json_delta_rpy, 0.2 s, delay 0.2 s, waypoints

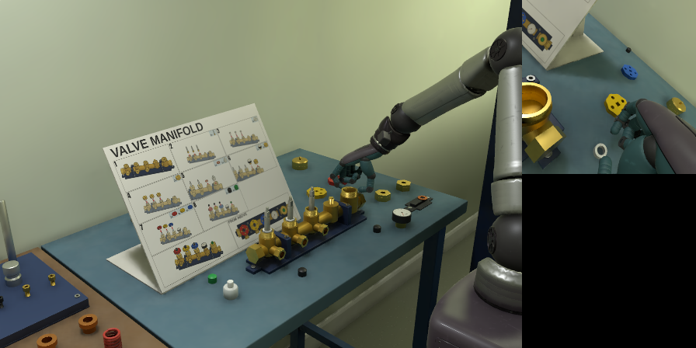R 548 -168 23, -5 13 -99, 94 34 0, 19, tips 17 24 106, 17 71 108, 6 44 74, -10 40 66, -22 39 60. Base. Camera -229 935 632, 65 -65 -38, -71 -70 -1

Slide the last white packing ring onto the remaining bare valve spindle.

{"arm": {"position": {"x": -1.5, "y": -0.2, "z": -6.1}, "rotation": {"roll": 0.4, "pitch": 0.0, "yaw": 0.0}, "thumb": {"thumb_x": 0.0, "thumb_y": -0.1, "thumb_z": 0.0}, "index": {"index_x": -0.1, "index_y": 0.7, "index_z": -0.1}, "middle": {"middle_x": 0.0, "middle_y": -0.4, "middle_z": -0.4}, "ring": {"ring_x": 0.0, "ring_y": 0.0, "ring_z": 0.1}, "little": {"little_x": 0.4, "little_y": -0.8, "little_z": -0.6}}, "base": {"forward": 0.4, "left": -0.7, "turn_left": 0.0}}
